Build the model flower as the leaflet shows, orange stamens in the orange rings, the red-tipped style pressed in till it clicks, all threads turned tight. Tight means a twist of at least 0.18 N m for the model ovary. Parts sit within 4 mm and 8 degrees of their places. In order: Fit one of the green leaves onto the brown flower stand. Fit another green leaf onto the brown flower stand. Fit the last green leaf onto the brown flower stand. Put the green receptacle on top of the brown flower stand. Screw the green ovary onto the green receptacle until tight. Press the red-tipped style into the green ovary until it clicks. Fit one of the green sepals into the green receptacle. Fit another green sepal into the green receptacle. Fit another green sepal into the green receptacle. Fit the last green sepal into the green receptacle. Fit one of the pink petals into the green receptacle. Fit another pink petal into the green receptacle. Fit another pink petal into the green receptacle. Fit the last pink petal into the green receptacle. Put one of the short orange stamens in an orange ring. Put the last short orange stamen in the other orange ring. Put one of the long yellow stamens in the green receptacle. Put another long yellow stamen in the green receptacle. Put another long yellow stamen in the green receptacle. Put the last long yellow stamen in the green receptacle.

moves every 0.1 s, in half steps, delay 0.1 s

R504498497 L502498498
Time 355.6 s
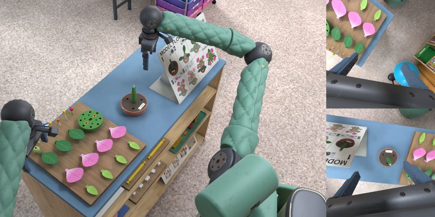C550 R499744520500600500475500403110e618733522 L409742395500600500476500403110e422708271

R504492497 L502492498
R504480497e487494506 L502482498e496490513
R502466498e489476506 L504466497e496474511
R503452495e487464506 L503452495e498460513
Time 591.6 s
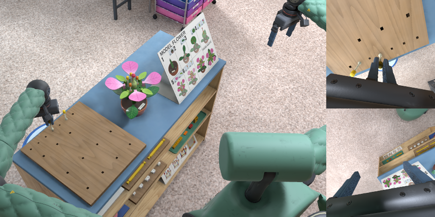C550 R635717530500600500420500440110e729705456 L391801472500600500404501473011e391716348

L523426506500498500500
L543418513500496500500
L567412522500492500500e519458537
L582418528498488500500
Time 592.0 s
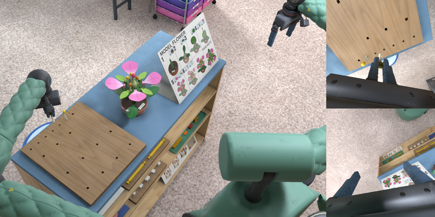C550 R634717529500600500420500440110e729705456 L396786474500600501404500471011e392710348

L589414531498486500500
L589418531500484498500e527462550
L585420529502482498500e530458552
L587418531502482500500e534456555
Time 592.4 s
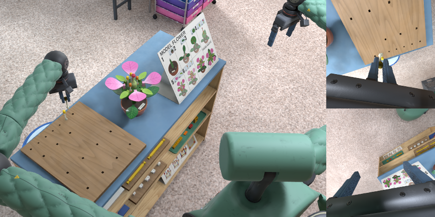C550 R635717530500600500420500440110e728706457 L415768481500600500408500461011e397699355

L589416531500482500500e537460556
L591418530500484500500e539464558
L589418531500484500500e543460559
L589418531500482498500e547458559
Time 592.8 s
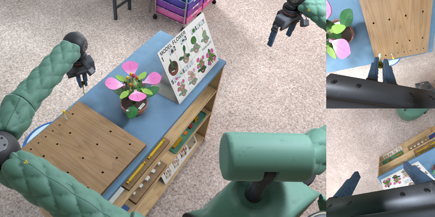C550 R635717530500600500420500440110e728705456 L434751488500600500414500450011e404689364

L587418529500482498500e549460558
L587418529500482500500e553460559
L589424531500482500500e558460561
L595436534502484500500e563464566
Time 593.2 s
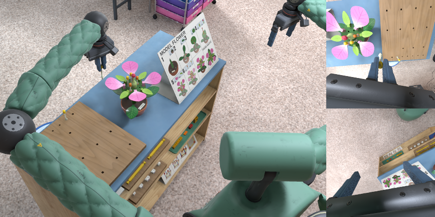C550 R635717530500600500420500440110e728705457 L453734496500600500421500438011e414678374

L602466536502484500500e561480570
L606504536500484500500e560498574
L589548531500488500500e547516571
L567580524502492500500e531534561
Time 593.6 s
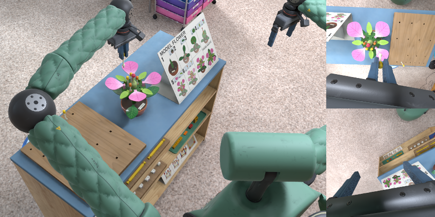C550 R635717529500600500420500440110e728706457 L476727504500600500430500429011e426672386

L539600511502494498500e512546547
L516608501e500554536
L502590498e497550529
L499576496
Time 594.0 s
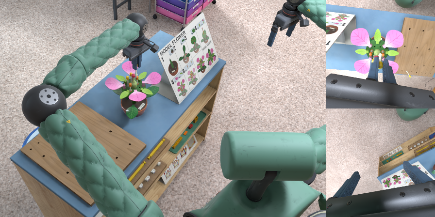C550 R634717530500600500420500440110e728706457 L486747508501600500433500425011e429679394

L501556496
L502538498
L502526498
L499514496
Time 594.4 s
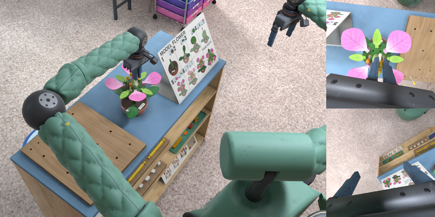C550 R635717529500600500420500440110e728705457 L486761508501600500433501426011e427686396

L497504496
hold
L499496496
hold
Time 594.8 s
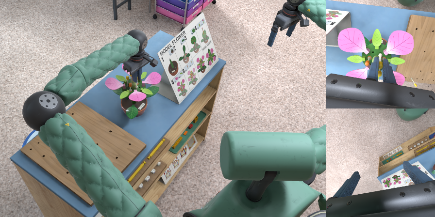C550 R635717529500600500420500440110e728705457 L486763508501600500433501426011e427687397

L500498498
L500504498500500502500
L499510496
L499512496e511508516
L499512496
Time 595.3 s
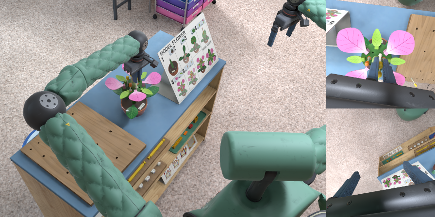C550 R635717530500600500420500440110e728705457 L486765508500600500433500426011e427687397

L500512498
L500512498
L499512496
L501510496
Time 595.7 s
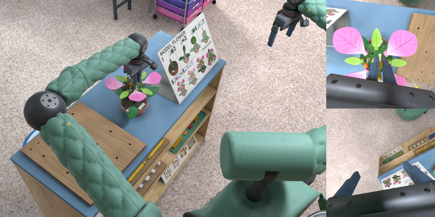C550 R635717529500600500420500440110e728705457 L486768508500600500433500426011e427688397

L501506496
hold
hold
hold
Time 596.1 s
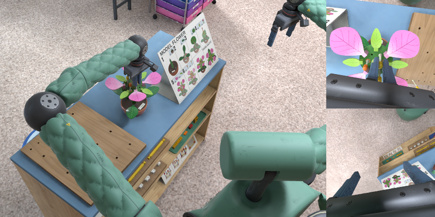C550 R635717530500600500420500440110e728705457 L486770508499600501433500426011e427689398

L499498496498500500510
L499498496498500500507
hold
hold
L500492498
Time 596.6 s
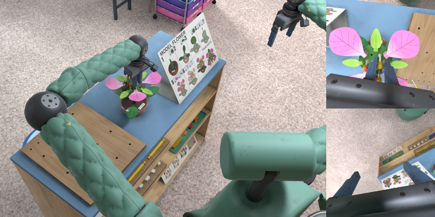C550 R635717530500600500420500440110e728705457 L486770508499600500433499426018e427689398

L500484498
L501470496
L501454496
L497434496e513478502
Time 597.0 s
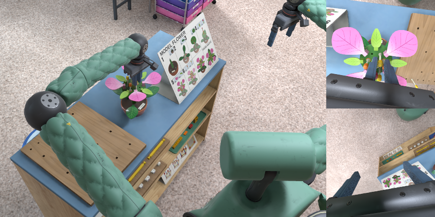C550 R635717530500600500420500440110e728705457 L486767508499600500433499426018e427688398

L491410496500498500500e513468496
L472398491502490500506e508464486
L442402484500480500500e495468472
L411428478500472500500e482480467
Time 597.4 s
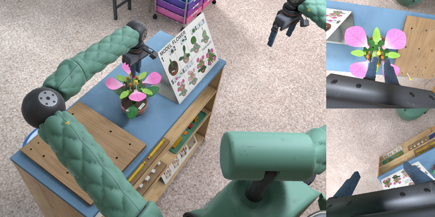C550 R635717530500600500420500440110e728706457 L483750508499600500436500424018e428680393

L388464474500464500500e471494461
L381508471500458500500e465514466
L388544474500458500500e464528472
L398568476500460500500e468536479
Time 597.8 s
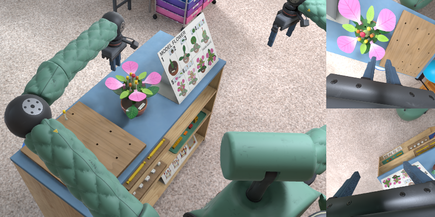C550 R634717529500600500420500440110e728706457 L461742503499600500458500409024e420677382

L402574477500460500500e469542483
L402574475500458500500e471542485
L400574473500458500500e473542485
L400574475502460502500e476542488
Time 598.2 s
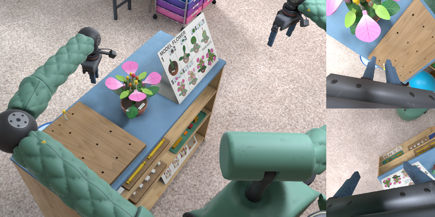C550 R635717530500600500420500440110e728706457 L439758498500600500487500401024e412684375

L398576476502460502500e476548490
L402574477500464500500e479550496
L404578477500470500500e481552497
L423574481500478502500e486548502
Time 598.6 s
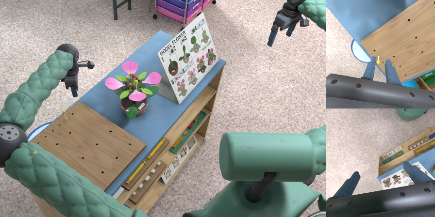C550 R634717529500600500420500440110e728706457 L417775493500600500517500401024e406692369

L448572485e492548510
L472562491500496500500e497542517
L489548494e501532518
L497534496e504526520
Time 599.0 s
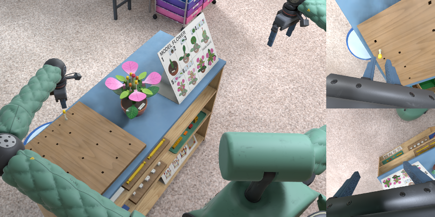C550 R634717530500600500420500440110e728706456 L405792491500600499527499404024e402700368

L500524498
L500512498
hold
L499498496
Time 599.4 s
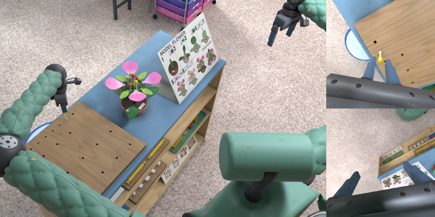C550 R635717530500600500420500440110e728706456 L404798491500600499527499404024e402703369

hold
hold
L499508496502500500500
L499520496
L499522496
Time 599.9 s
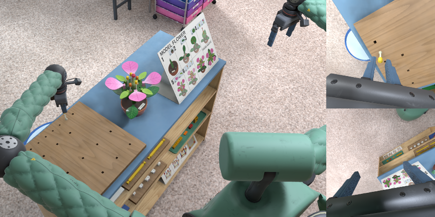C550 R635717530500600500420500440110e728706457 L404799490500600500527500404024e402704369

L500518498
L500514498
L499508496
L499504496
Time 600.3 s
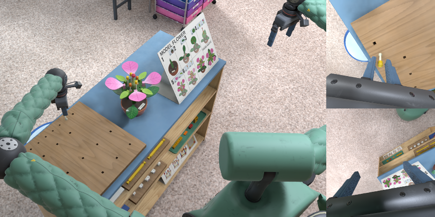C550 R634717530500600500420500440110e728706456 L404803490500600500527500404024e402707369

L499502496500500500476
hold
hold
hold
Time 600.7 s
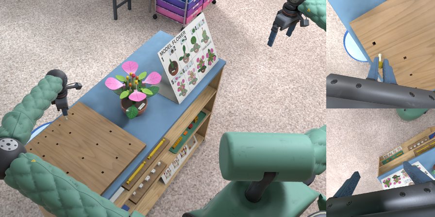C550 R635717530500600500420500440110e728706456 L404804490500600500527500404011e401707369

L500494498
L500488498
L500482498
L499478496
L500472498e508492511
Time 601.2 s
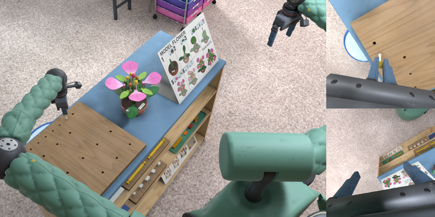C550 R634717530500600500420500440110e728706456 L404803490500600500527500404011e401707369

L502458498e508486511
L510442498e510478508
L527422505e514470512
L549410512500498500500e520466519
